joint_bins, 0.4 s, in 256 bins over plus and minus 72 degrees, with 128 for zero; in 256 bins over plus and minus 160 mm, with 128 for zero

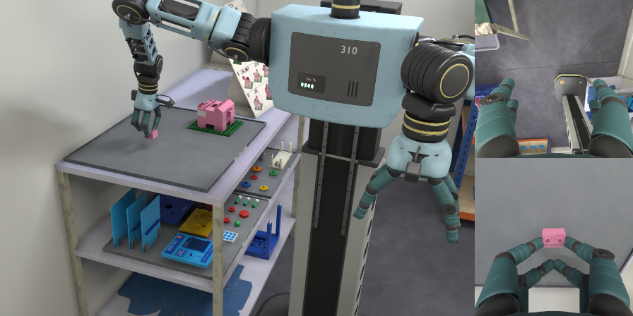R joints -44 119 -86 105 86 40 8, -33 -619 64, 1 -12 -99, 99 10 0, 25, tips 19 -20 130, 19 21 131, -19 5 125, -19 -5 125. L joints 106 48 -94 91 -79 98 -47, 505 236 311, 0 0 -100, 0 -100 0, 112, tips 19 66 131, 19 -66 131, -19 -66 131, -19 66 131. Torso joints 740. Base. Camera 1195 275 728, -81 -37 -45, -43 90 2

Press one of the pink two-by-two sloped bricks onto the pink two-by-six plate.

125 112 97 127 134 161 111 24 128 128 128 128 128 128 128 128 128 128 128 128 128 128 128 128 128 128 128 255 128 128 128 128 128 128 128 128 128 128 128 128 128 128 128 128
